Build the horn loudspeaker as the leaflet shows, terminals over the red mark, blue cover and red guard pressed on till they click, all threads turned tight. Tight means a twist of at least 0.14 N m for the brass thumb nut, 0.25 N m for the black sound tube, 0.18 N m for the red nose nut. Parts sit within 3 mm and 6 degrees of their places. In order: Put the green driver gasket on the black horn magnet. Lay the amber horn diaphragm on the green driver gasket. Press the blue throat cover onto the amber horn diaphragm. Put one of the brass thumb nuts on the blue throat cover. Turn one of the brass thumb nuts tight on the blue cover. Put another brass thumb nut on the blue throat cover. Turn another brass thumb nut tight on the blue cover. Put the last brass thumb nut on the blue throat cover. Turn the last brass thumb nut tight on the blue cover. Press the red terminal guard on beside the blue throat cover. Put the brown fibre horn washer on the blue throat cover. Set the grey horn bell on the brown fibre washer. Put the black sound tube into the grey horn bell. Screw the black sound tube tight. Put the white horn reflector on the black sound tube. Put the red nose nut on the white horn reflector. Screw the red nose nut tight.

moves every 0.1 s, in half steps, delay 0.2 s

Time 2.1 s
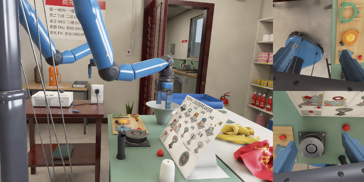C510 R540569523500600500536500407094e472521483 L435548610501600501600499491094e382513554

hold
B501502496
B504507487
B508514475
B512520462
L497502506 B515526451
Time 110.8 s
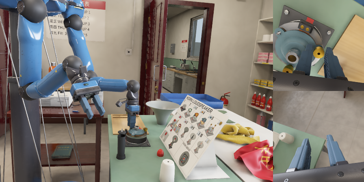C510 R470556426552569450424511436035e379550492 L499605536500600500451501587028e429543576

L500498500500442500500
L500500500500480500500
hold
L500500500500500500482
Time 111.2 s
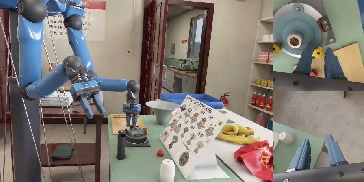C510 R470556426552569450424511436035e379550492 L499605536500600500409500541028e429543576

hold
hold
hold
L500498500500508500500
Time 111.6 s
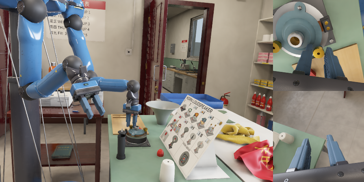C510 R470556426552569450424511436035e379550492 L499605536500600500408500540021e429543576

L500498500500544500500
L500498500500582500500
L500498500500600500500
L500500500500602500500
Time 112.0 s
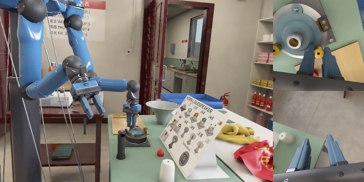C510 R470556426552569450424511436035e379550492 L499605536500600500415500552020e429543576

L500498500500604500500
L500498500500604500500
L500498500500604500500
L500500500500602500500
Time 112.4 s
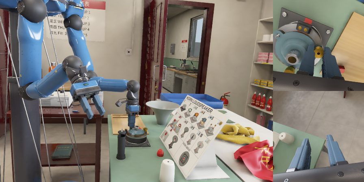C510 R470556426552569450424511436035e379550492 L499605536500600500485500599020e429543576

L500498500500604500500
L500498500500604500500
L500498500500602500500
L500498500500604500500
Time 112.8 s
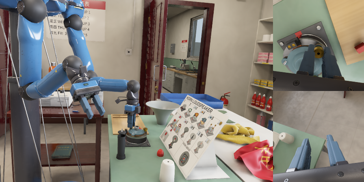C510 R470556426552569450424511436035e379550492 L499605536500600500559500580020e430543576

L500498500500604500500
L500498500500602500500
L500498500500604500500
L500498500500606500500
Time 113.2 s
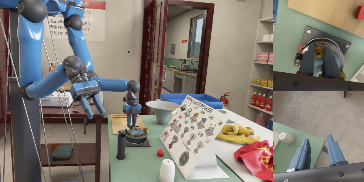C510 R470556426552569450424511436035e379550492 L499605536500600500597500525020e430543576

L500500500500606500500
L500500500500598500500
L500500500500560500500
L500500500500522500500
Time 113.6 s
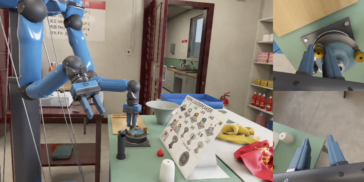C510 R470556426552569450424511436035e379550492 L499605536499600500586501449021e430543576

hold
hold
L500500500500504500512
hold
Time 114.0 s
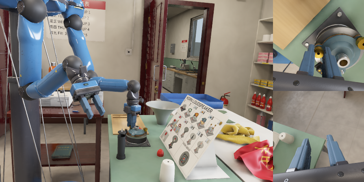C510 R470556426552569450424511436035e379550492 L499605536499600500570501429020e430543576

hold
hold
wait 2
L498496500
L498478500
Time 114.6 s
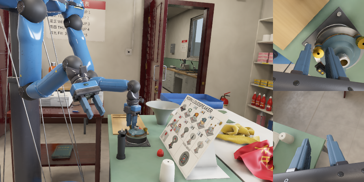C510 R470556426552569450424511436035e379550492 L499605536499600500569501428032e430543576

L499462506500492500500
L502470531500462500503
L503488558500430500500
L502500574500410500500
